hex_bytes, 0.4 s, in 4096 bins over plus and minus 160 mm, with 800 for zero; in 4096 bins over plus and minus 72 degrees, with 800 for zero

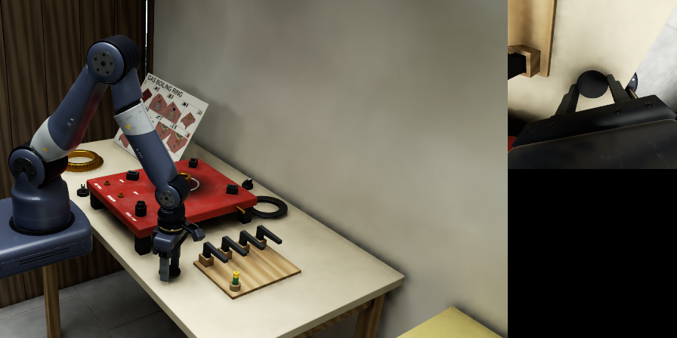R -136 852 1236, 0 100 0, -28 0 -96, 55. Base. Camera 870, 4 41 91, 100 -9 0

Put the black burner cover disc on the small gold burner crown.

7A46F041C8008007848C9800800800
